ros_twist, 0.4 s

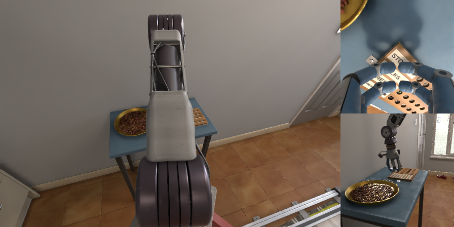R 438 -582 51, -14 0 -99, -8 -100 1, 3, tips 18 -10 131, 18 10 130, -18 9 130, -18 -10 130. Head -69 42. Camera 173 112 707, 27 -70 -66, -93 -36 0

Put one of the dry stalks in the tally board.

twist: {linear: {x: 0.186, y: 0.118, z: -0.023}, angular: {x: -0.01, y: 0.11, z: 0.95}}
gripper: {position: 0.003}
thumb: {thumb_x: 0.000, thumb_y: 0.000, thumb_z: 0.000}
index: {index_x: 0.000, index_y: 0.000, index_z: 0.000}
middle: {middle_x: 0.000, middle_y: 0.000, middle_z: 0.000}
ring: {ring_x: 0.000, ring_y: 0.000, ring_z: 0.000}
head: {pan: 0.00, tilt: 0.00}
